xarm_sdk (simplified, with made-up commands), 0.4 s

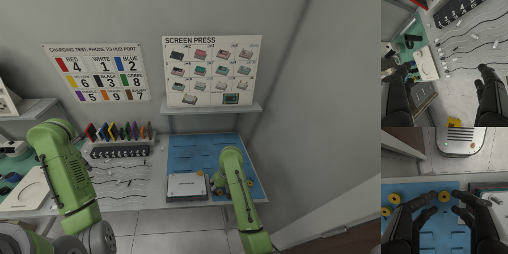R 411 -128 48, 0 0 -100, -7 100 0, 28, tips 18 -22 147, 18 22 146, -18 22 146, -18 -22 147. L 417 505 224, 19 47 -86, -26 -82 -50, 126, tips 18 74 147, 18 -74 146, -18 -74 146, -18 74 147. Base. Camera 115 4 716, 74 3 -67, 4 -100 0
right.set_servo_cartesian([411.4, -128.3, 47.9, 179.9, -0.2, -175.9])
right.set_gripper_position(189)
right.move_thumb(18.4, -22.2, 146.5)
right.move_index(18.4, 21.7, 146.4)
right.move_middle(-18.4, 21.9, 146.4)
right.move_ring(-18.4, -21.9, 146.8)
left.set_servo_cartesian([416.9, 504.7, 223.5, -149.6, -2.2, -18.6])
left.set_gripper_position(850)
left.move_thumb(18.4, 74.1, 146.6)
left.move_index(18.4, -73.9, 146.4)
left.move_middle(-18.4, -74.3, 146.5)
left.move_ring(-18.4, 74.0, 146.6)
base.move(0.0, 0.0, 0.0)

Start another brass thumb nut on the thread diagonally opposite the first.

right.set_servo_cartesian([411.6, -129.1, 41.4, 179.9, -0.2, -175.0])
right.move_thumb(18.4, -22.1, 146.8)
right.move_index(18.4, 21.9, 146.7)
right.move_middle(-18.4, 22.1, 146.7)
right.move_ring(-18.4, -22.2, 146.9)
left.set_servo_cartesian([417.1, 504.9, 223.3, -149.7, -2.3, -18.7])
left.move_thumb(18.4, 74.0, 146.6)
left.move_index(18.4, -73.7, 146.5)
left.move_middle(-18.4, -74.1, 146.5)
left.move_ring(-18.4, 74.1, 146.5)
base.move(-0.1, 0.0, 0.0)
